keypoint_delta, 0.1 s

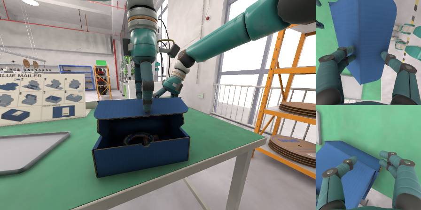R 13 131 440, -44 89 -10, 73 42 53, 52, tips 0 -35 146, 12 33 147, -12 34 146. L -32 54 258, -1 100 6, 23 7 -97, 60, tips 0 39 145, 12 -38 146, -12 -38 146. Base. Head -9 14. Camera 236, 0 24 97, 100 0 0

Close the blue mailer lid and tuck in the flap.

R463512492498504511518505496t500499500i500500500m500500500 L500501499500500504502500496t500500500i500500501m500500500 B500500500
